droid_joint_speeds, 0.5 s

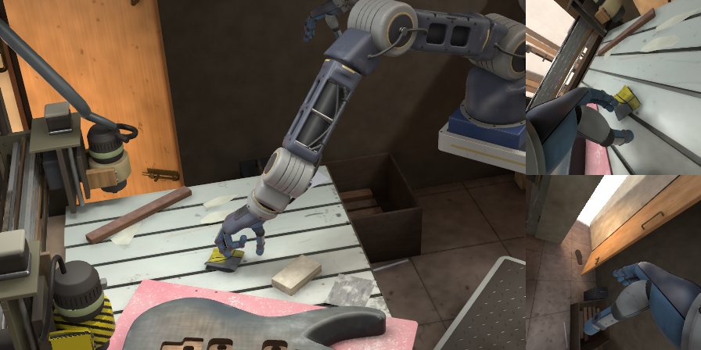R joints -39 24 -3 114 -61 22 90, 648 127 999, 0 0 -100, 100 0 0, 81, tips 13 -10 103, 18 89 104, 3 90 105, -11 90 102. L joints 68 60 -8 75 62 35 -94, 467 727 846, -4 -1 -100, -90 -44 4, 48, tips 13 -11 105, 21 -72 106, 5 -72 106, -8 -34 55. Torso joints 544. Camera -395 1760 1914, 51 -66 -55, -82 -57 -7

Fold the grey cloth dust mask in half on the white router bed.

[0.00, 0.00, 0.00, 0.00, 0.00, 0.00, 0.00, 0.00, 0.000, 0.000, 0.000, 0.000, 0.000, 0.000, 0.000, 0.000, 0.000, 0.000, 0.000, 0.000, -0.19, -0.46, 0.06, 0.62, 0.33, -0.58, 0.25, 0.38, 0.000, 0.000, 0.000, 0.000, 0.003, 0.002, 0.000, 0.002, 0.001, 0.000, 0.000, 0.000, 0.000]
